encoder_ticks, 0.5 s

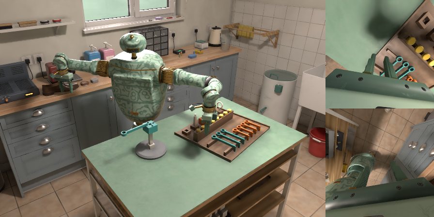R joints 140 89 -102 128 165 -143 98, 336 -392 185, -2 0 -100, 1 -100 0, 60. L joints 111 75 -88 76 135 -127 -43, 481 561 139, 0 -1 -100, -100 -1 0, 24. Torso joints 252. Base. Camera 1688 721 904, -84 -28 -47, -31 95 -1
3638,3058,891,3506,3925,418,3166,60,3314,2902,1048,2908,3587,598,1554,24,252,0,0,2048

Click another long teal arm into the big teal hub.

3638,3058,890,3505,3925,417,3166,60,3238,2909,1078,2606,3474,702,908,24,252,0,0,2048
